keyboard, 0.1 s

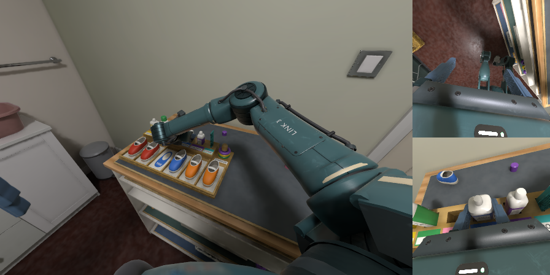R -86 380 549, 33 56 76, 92 -1 -38, 45. L -342 209 83, 0 100 0, 90 0 43, 110. Base. Camera 461, 0 59 81, 100 0 0

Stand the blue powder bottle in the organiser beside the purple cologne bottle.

R> z15
